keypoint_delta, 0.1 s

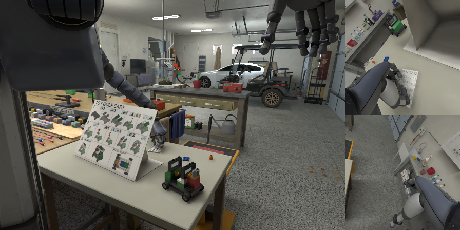R 217 -28 400, 0 100 0, 92 0 40, 96, tips 15 -12 123, 21 106 124, 4 106 125, -13 107 122, -28 104 102. L -80 442 1022, 0 100 0, -53 0 85, 18, tips 16 -24 106, 17 -70 107, 6 -43 74, -10 -40 66, -21 -39 60. Base. Camera 458, 0 25 97, 100 -1 0

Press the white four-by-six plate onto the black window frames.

R500500500 L499505499498500505502500497t500500500i500500500m500500500r500500499l501500499 B500500500
